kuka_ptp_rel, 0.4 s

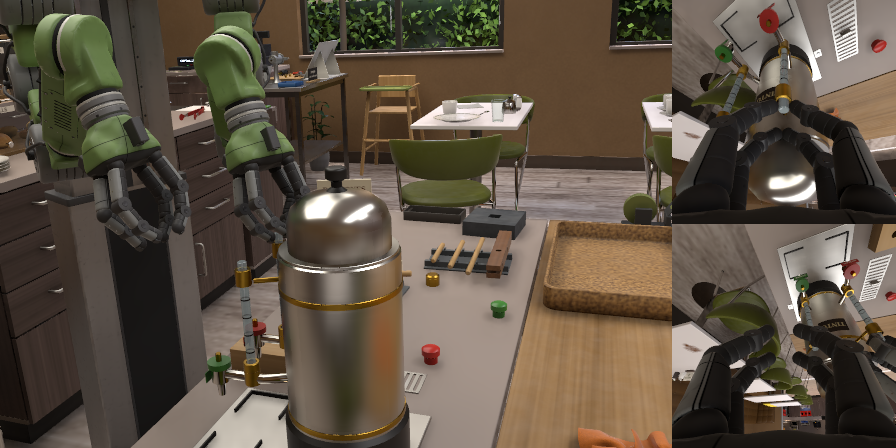R joints 15 -25 66 89 142 134 21, 502 -265 1079, 43 8 -90, -17 99 1, 20, tips 18 -18 146, 18 18 147, -18 17 146, -18 -18 146. L joints -38 14 27 84 119 130 70, 540 -92 1046, 42 -4 -91, 9 100 0, 10, tips 19 12 147, 18 -14 146, -18 -9 147, -18 6 147. Torso joints 808. Base. Camera 1249 -677 1331, -69 67 -29, 71 71 -5

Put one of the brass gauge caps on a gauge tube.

R: GRIP(19.5)
L: GRIP(21.4)
L: SET_thumb({thumb_x 0.0, thumb_y 6.2, thumb_z 0.4})
L: SET_index({index_x 0.0, index_y -5.2, index_z 0.2})
L: SET_middle({middle_x 0.0, middle_y -8.4, middle_z 0.2})
L: SET_ring({ring_x 0.0, ring_y 11.1, ring_z 0.2})
